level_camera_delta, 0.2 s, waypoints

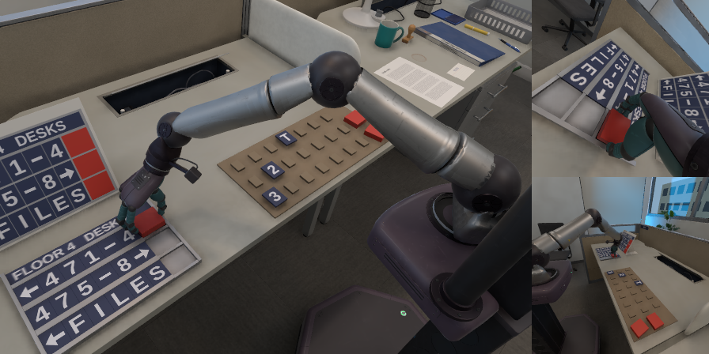R -205 761 564, 3 100 2, -74 4 -68, 57, tips 15 10 124, 23 82 125, 7 82 125, -10 43 56, -22 42 51. Base. Camera 794, 7 72 69, 99 -10 0

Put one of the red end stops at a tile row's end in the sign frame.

R501503500499500502485t501521497i499490499m500490498r500499501l500500500 B500500500
